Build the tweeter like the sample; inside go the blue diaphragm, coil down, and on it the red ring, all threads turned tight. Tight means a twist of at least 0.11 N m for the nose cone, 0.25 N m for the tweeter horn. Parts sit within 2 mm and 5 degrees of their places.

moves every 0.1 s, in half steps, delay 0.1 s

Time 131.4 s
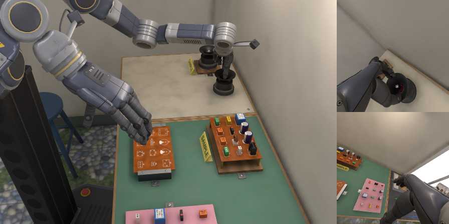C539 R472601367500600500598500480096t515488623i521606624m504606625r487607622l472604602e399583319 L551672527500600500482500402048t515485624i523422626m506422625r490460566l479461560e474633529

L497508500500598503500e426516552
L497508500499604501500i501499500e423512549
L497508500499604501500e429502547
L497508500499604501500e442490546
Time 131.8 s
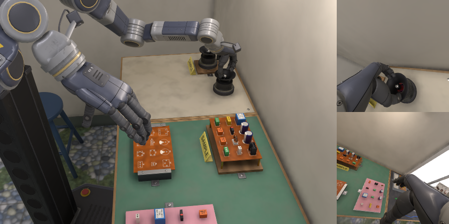C539 R472601367500600500598500480096t515488623i521606624m504606625r487607622l472604602e399583319 L551672527500600500426500432047t515484624i523422625m506422625r490460566l479461560e459636539

L497508500500600500500e457478545
L496508498500596500500i501499500
L496508501500592503500
L496508501500588503500m500499500
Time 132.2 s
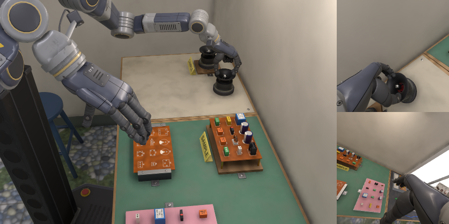C539 R472601367500600500598500480096t515488623i521606624m504606625r487607622l472604602e399583319 L551672526500600500400500501047t515484624i524422625m506422625r490460566l479461560e450631549

L496508501499588501500t500502500
L496508501500590500500
L496508501500594500500
L496508501501598501500
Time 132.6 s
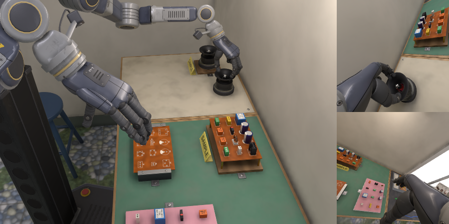C539 R472601367500600500598500480096t515488623i521606624m504606625r487607622l472604602e399583319 L551672527500600500422500563047t515483624i524421625m506422625r490460566l479461560e456624553

L497508500501600501500t499504501m500499501
L497506500500568500500
L497506500499528499500
Lt499504500
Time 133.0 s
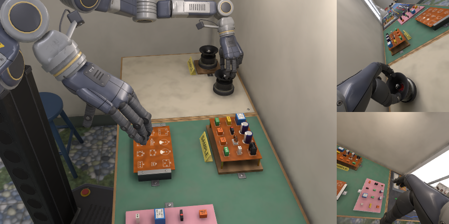C539 R473601366500600500598500480096t515488623i521606624m504606625r487607622l472604602e399583319 L551672526500600501478499597046t515483625i524422625m506423625r490460566l479461560e473616547

Lt499505500
L497506503m500498500
L497498503i500500501
L496486501500498500500m500497500e500492508
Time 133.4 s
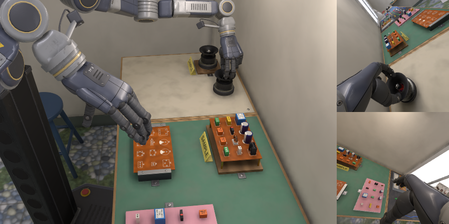C539 R472601367500600500598500480096t515488623i521606624m504606625r487607622l472604602e399583319 L551672526500600500479500598046t515483624i524422625m506422626r490460566l479461560e473616547

L499486501500466500500t500505500m500499500e467506523
L499492501500426500500t501500500m500501500e429532533
L494496500500406500500t501497500i500500499e417542528
L496496498499402499500
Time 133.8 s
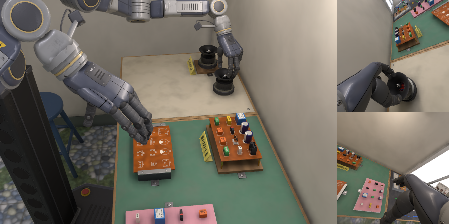C539 R473601367500600500598500480096t515488623i521606624m504606625r487607622l472604602e399583319 L551671527499600501445499583051t515488625i524422626m506421626r490460566l479461560e465618551

L497498497499406499500e441548492
L499500496500408500500t500499500
L501498499500410500500
L500498500500410500500
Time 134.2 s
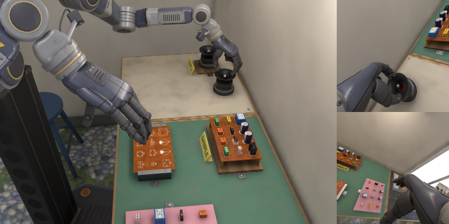C539 R472601367500600500598500480096t515488623i521606624m504606625r487607622l472604602e399583319 L551670526499600500402499518048t515485625i524422625m506421626r490460566l479461560e451629551

L499500501500408500500
L499500501500404500500
L499500501500402500500e548516458
L497500500501402501500
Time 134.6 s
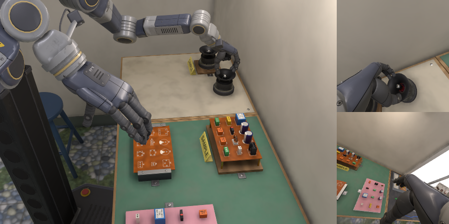C539 R472601367500600500598500480096t515488623i521606624m504606625r487607622l472604602e399583319 L551670526500600499410499457048t515485625i524422625m506421626r490460566l479461560e453635544

L499500501501400501500
L499500501501400501500e581484449
L497502500501414501500
L497506500501444501500
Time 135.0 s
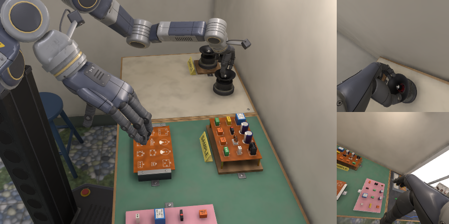C539 R473601367500600500598500480096t515488623i521606624m504606625r487607622l472604602e399583319 L551670527501600499463500407048t515485625i524422625m506421626r490460566l479461560e467634534

L497510500501470501500
L497512500
L496510501499518501500
L497508500499562501500e455514536
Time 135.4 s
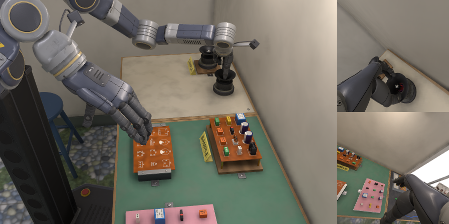C539 R472601366500600500598500480096t515488623i521606624m504606625r487607622l472604602e399583319 L551672526501600500477500403047t515484624i524422625m506422625r490460566l479461560e472634530

L499508501501592501500e430516551
L496506501501602501500i500499500e422514551
L497506500499604501500
L497506500499606501500t499502500i499499501m500498500e437494547
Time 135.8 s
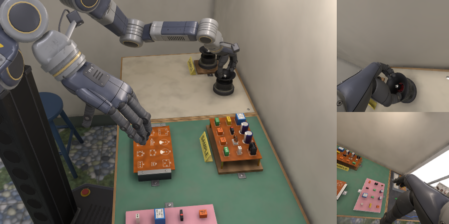C539 R472601367500600500598500480096t515488623i521606624m504606625r487607622l472604602e399583319 L551672527500600500424500435045t516483624i524422625m506423625r490460566l479461560e461636538

L497506500500604500500t498502500
L497506500500596500500t498503500i500499501m500497500
L497508500499592501500
L496508501499590501500t499503500
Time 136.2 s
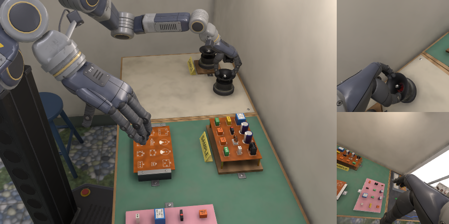C539 R472601367500600500598500480096t515488623i521606624m504606625r487607622l472604602e399583319 L551672526500600500401500513046t515484624i523423626m506422625r490460566l479461560e450631550

L497508503501588501500t499503500i501498500
L497508503501588501500t499504500m500499501
L497508503500592500500t499504500i501498500
L497508503500596500500
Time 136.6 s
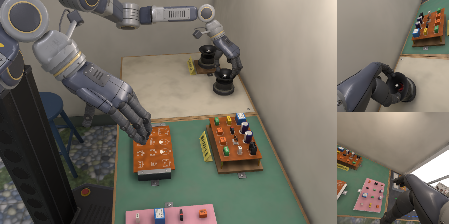C539 R472601366500600500598500480096t515488623i521606624m504606625r487607622l472604602e399583319 L551672526500600500425499566047t515483624i523422625m506421625r490460566l479461560e455625552

L497508503501602501500e593448474
L497506500500580500500t499505500e583454472
L497506500500538500500
L497506500500512500500t499505501m500499501
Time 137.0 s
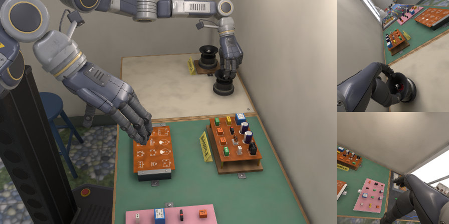C539 R473601367500600500598500480096t515488623i521606624m504606625r487607622l472604602e399583319 L551672526500600500477500597047t515484624i523422625m507422625r490460566l479461560e472616548

L497506503
hold
L497506503500500500500t499505500i501498500
L497500503t499506500
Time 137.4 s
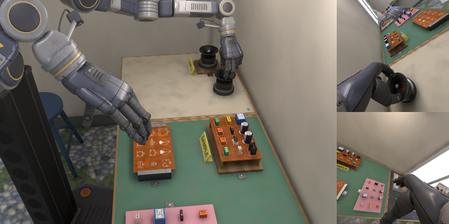C539 R472601367500600500598500480096t515488623i521606624m504606625r487607622l472604602e399583319 L551672526500600500479500598047t515484625i524422625m506422626r490460566l479461560e474615547

L497490503m499498500
L499486501500478500500
L499490501500438500500t500502500i499501500m500500499
L496496501501412499500t501497500e415538532
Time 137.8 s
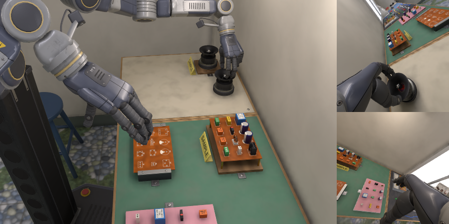C539 R473601367500600500598500480096t515488623i521606624m504606625r487607622l472604602e399583319 L551671527499600501465499594054t514489625i525420625m506420626r490460566l479461560e471616548

L494496500500406497500t501496500
L496498496499406499500m500501500e435542503
L499498496497408500500e455546487
L501498499500410500500
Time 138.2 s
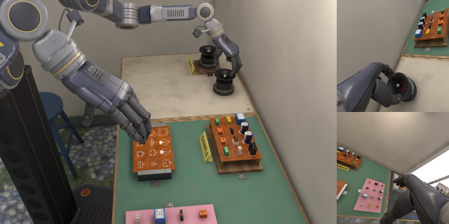C539 R472601367500600500598500480096t515488623i521606624m504606625r487607622l472604602e399583319 L550670527499600500409500541049t515486625i524421625m506422625r490460566l479461560e452627552

L500498500500410500500
L500498500500410500500
L497500500500406500500
L499500501501402501500
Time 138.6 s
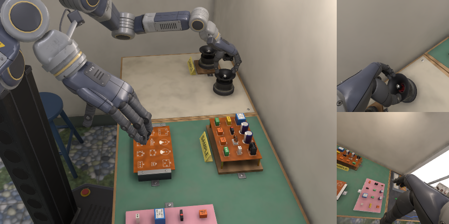C539 R472601367500600500598500480096t515488623i521606624m504606625r487607622l472604602e399583319 L551670526500600499402500482049t515485625i524421625m506422625r490460566l479461560e451633548

L499500501501400501500e558508457
L499500501501400501500
L499500501501400501500
L497502500501406501500e577480451
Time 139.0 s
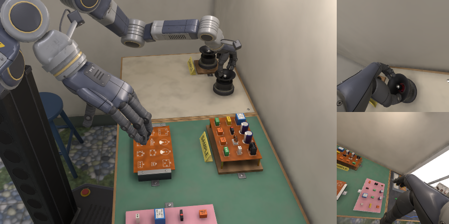C539 R472601367500600500598500480096t515488623i521606624m504606625r487607622l472604602e399583319 L551670527501600499449499414049t515485625i524421625m506422625r490460566l479461560e466635535

L497506500501432501500
L497508500501462501500
L496512501500482503500
L497512503500502500500
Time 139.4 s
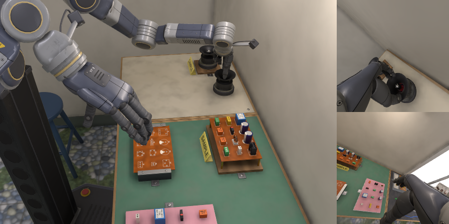C539 R472601367500600500598500480096t515488623i521606624m504606625r487607622l472604602e399583319 L551672526500600500482500402048t515485624i524422625m506422625r490460566l479461560e473633529

L497510500500544500500
L497508500500584503500e437518544
L497506500500600503500t500501500m500499500e424514554
L497506500499604501500
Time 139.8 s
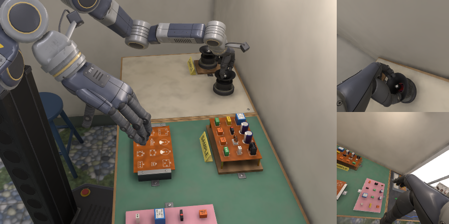C539 R472601366500600500598500480096t515488623i521606624m504606625r487607622l472604602e399583319 L551672527500600500436500423046t516484624i523423625m506423625r490460566l479461560e462636537

L497506500499606501500t499502500i501498500e432500547
L497506500500604500500
L497506500500598500500
L497506500500594500500t499503500m500498501e484464542
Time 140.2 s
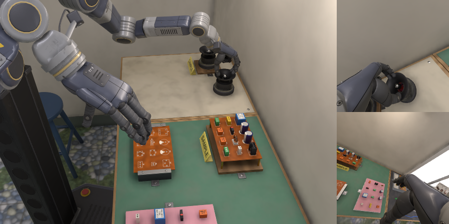C539 R472601367500600500598500480096t515488623i521606624m504606625r487607622l472604602e399583319 L551672526500600500401500489045t516483624i524423625m506422625r490460566l479461560e451634547

L497506500500592500500i501498500
L497506503499590501500t499504500
L497506503499590501500i501497500
L497506503500594500500m500498501
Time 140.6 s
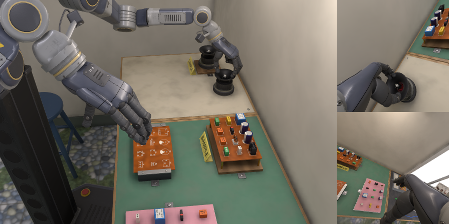C539 R472601367500600500598500480096t515488623i521606624m504606625r487607622l472604602e399583319 L551672526499600500416499554046t516483624i524422625m506422625r490460566l479461560e454625552

L499506501500596500500t499505500i500498501
L499506501500600500500
L497506500500590500500t498506501m500497501
L497506500500552500500
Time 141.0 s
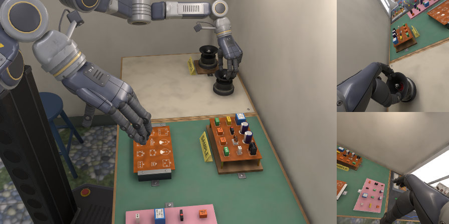C539 R472601367500600500598500480096t515488623i521606624m504606625r487607622l472604602e399583319 L551672527500600500465500594046t516483624i524422626m506422625r490460566l479461560e467619550

Lt498506501
hold
Lt498507500i501497500
L499504501
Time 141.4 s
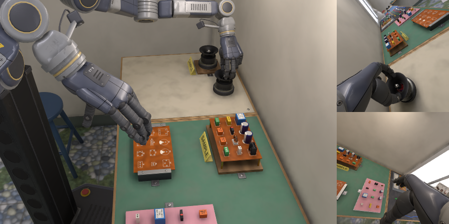C539 R472601367500600500598500480096t515488623i521606624m504606625r487607622l472604602e399583319 L551672526500600501478499598046t515483625i524422626m506422626r490460566l479461560e473616547

L499494501
L499486501500490500500e487496512
L497488503500452500500i499500500m501500500e449518528
L496494501499416499500t501498500i499502500m500502500e418540532
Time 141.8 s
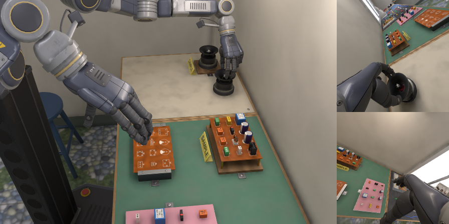C539 R473601367500600500598500480096t515488623i521606624m504606625r487607622l472604602e399583319 L551671527499600501463499593055t513490625i524420626m507420626r490460566l479461560e468617550

L494496500499406499500t501496500
L497496497499406499500t501495500
L500498497500408500500t501497500e449546490
L500498497500410500500
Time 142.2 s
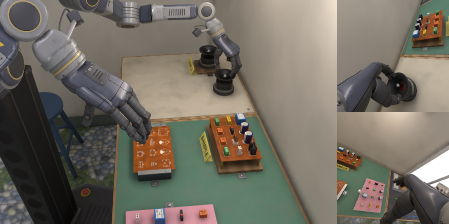C539 R472601367500600500598500480096t515488623i521606624m504606625r487607622l472604602e399583319 L550671527499600500411499546049t515485625i524422626m506421626r490460566l479461560e453627552

L500498500500410500500
L499500499500410500500
L497500500500408500500
L499498501500404500500
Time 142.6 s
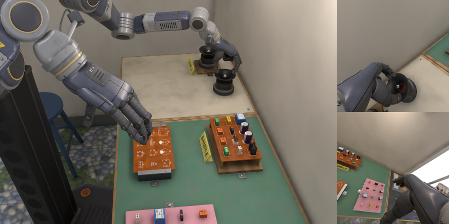C539 R472601367500600500598500480096t515488623i521606624m504606625r487607622l472604602e399583319 L551670526500600499402500478048t515485625i524422626m506421626r490460566l479461560e451635546

L499500501501400501500e553510457
L499502501501400501500
L499500501501400501500
L497500500501402501500e581482452
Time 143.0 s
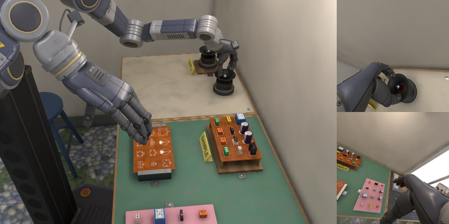C539 R472601367500600500598500480096t515488623i521606624m504606625r487607622l472604602e399583319 L551670527501600499444499417048t515485625i524422626m506421626r490460566l479461560e464636535

L497504500501422501500
L497508500501452501500
L497512500500478503500
L496512501
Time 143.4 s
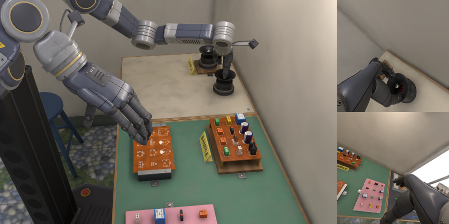C539 R473601367500600500598500480096t515488623i521606624m504606625r487607622l472604602e399583319 L551672526501600500481500402048t515485625i524422626m506421626r490460566l479461560e473634530

L496510501500530500500m500500499
L499510501500574500500e442518540
L499508501500598503500e426516552
L497508500500604503500i501498500e423512549
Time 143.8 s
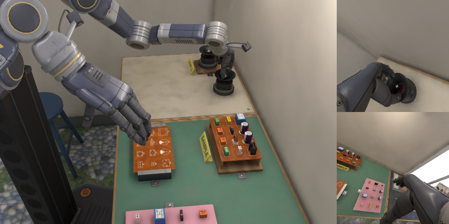C539 R472601366500600500598500480096t515488623i521606624m504606625r487607622l472604602e399583319 L551672527501600500449500414046t515484624i523423625m506422625r490460566l479461560e467635533

L497508500499604501500e427504545
L497506500499604501500i501497500e440492544
L496506498500602500500t499502500m500498501
L497506500500596500500
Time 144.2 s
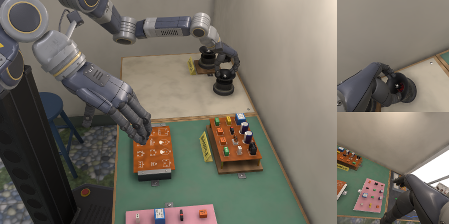C539 R472601367500600500598500480096t515488623i521606624m504606625r487607622l472604602e399583319 L551673527500600500403500475045t516483624i524423625m506422625r490460566l479461560e453636544

L497506500499592501500t499503500i500497500
L497506500499590501500t499504500
L497508503499590501500m500498501
L497506503500592500500i501497500
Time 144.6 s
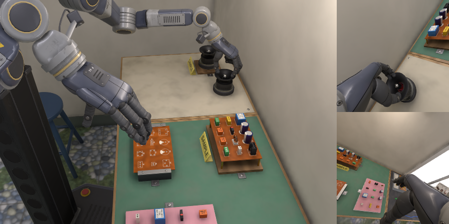C539 R472601367500600500598500480096t515488623i521606624m504606625r487607622l472604602e399583319 L551673527499600500413499550046t516483624i524422625m506422625r490460566l479461560e454627552

L499506501500596500500t498505500
L499508501500600500500m500498501e584452485
L497506500500598500500t498506500i500498501e594446472
L497506500500564500500
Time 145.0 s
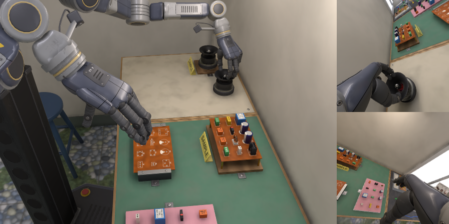C539 R472601367500600500598500480096t515488623i521606624m504606625r487607622l472604602e399583319 L551673527500600501469499595046t515483624i524422625m506422625r490460566l479461560e470617548

L497506500500524500500t498507501
Lm500497501
hold
L499506501i500496500m500497500
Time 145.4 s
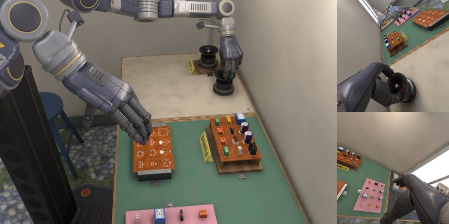C539 R472601367500600500598500480096t515488623i521606624m504606625r487607622l472604602e399583319 L551672526500600500479500598046t514483624i524423626m506422626r490460566l479461560e473615547

Lt499507500
L499498501
L499488501500500500500t499508500m501497501
L499486501499470499500
L497492503499430499500t501501500i500501500m500501500
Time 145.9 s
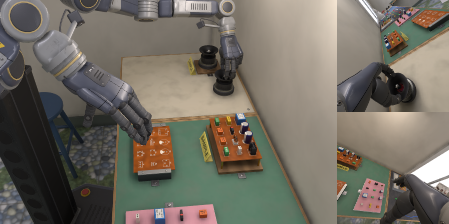C539 R473601367500600500598500480096t515488623i521606624m504606625r487607622l472604602e399583319 L551671526499600501475499597055t513489625i524419626m507419626r490460566l479461560e470617549

L496496501500410500500t501496500i500502500m499502499e417540528
L496496498500406500500t501495500i500503500
L497498497499408499500t501496500e439544499
L500498497499408499500
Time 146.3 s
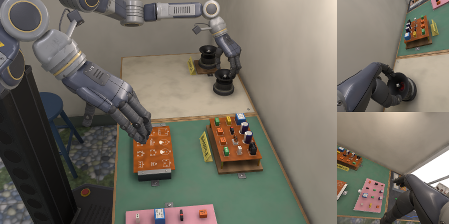C539 R472601367500600500598500480096t515488623i521606624m504606625r487607622l472604602e399583319 L550671527499600501426499567051t514487625i524421626m506421625r490460566l479461560e457623553

L500498497500410500500e474538478
L499500499500410500500t500499500
L499500501500408500500
L499498501500406500500
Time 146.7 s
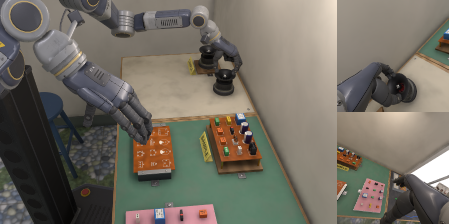C539 R472601367500600500598500480096t515488623i521606624m504606625r487607622l472604602e399583319 L551671526500600500400500504049t515485625i524422626m506421625r490460566l479461560e450632548

L499500501501402501500e545514461
L499500501501400501500
L499500501501400501500
L497502500501400501500e580484454
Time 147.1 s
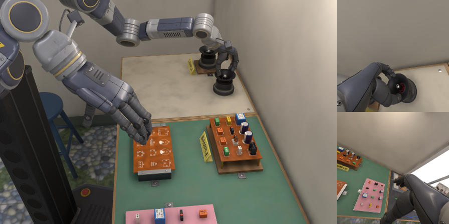C539 R472601367500600500598500480096t515488623i521606624m504606625r487607622l472604602e399583319 L551670526501600499423500436048t515485625i524422626m506421625r490460566l479461560e458636539

L497502500501410501500
L499506501501438501500
L497512500500466503500
L496512501500486503500
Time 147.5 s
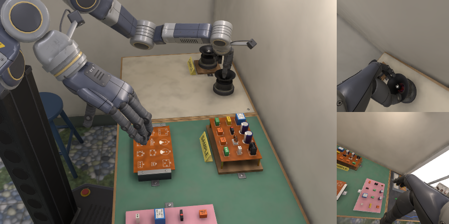C539 R473601367500600500598500480096t515488623i521606624m504606625r487607622l472604602e399583319 L551671526501600500476500403048t515485625i524422626m506421625r490460566l479461560e472634530

L496510501500510500500
L496510501500552500500
L497508500499588501500t500501500i500499500e433518546
L497508500500602503500i500498500e426514552
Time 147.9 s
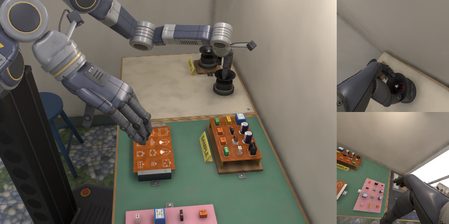C539 R472601366500600500598500480096t515488623i521606624m504606625r487607622l472604602e399583319 L551673527501600500457500409046t515483624i523423625m506422625r490460566l479461560e465636534

L497508500500604503500t500502500m501499501e427508548
L497508500499604501500m501499501e435498544
L497506500499604501500e449484545
L497506500500598500500t500503500i501497500
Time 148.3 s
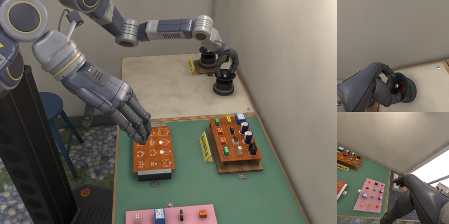C539 R472601367500600500598500480096t515488623i521606624m504606625r487607622l472604602e399583319 L551673527500600500410500456046t515484624i523423625m506423625r490460566l479461560e454636542

L497506500500594500500m500498501
L497506500499592501500t499503500
L497508500499590501500t499504500
L496508501499592501500m500497500
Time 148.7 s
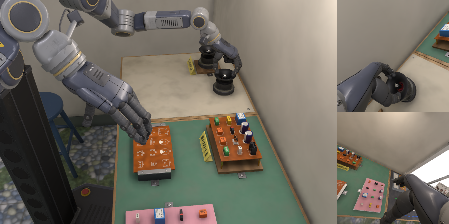C539 R472601367500600500598500480096t515488623i521606624m504606625r487607622l472604602e399583319 L551673526499600500404499527046t516483624i524422625m506423625r490460566l479461560e451630550

L497508503500594500500m500497501
L499508501500596500500t499505501
L499508501500600500500t498506501i501498501m500497501
L497506500500584500500e585450474
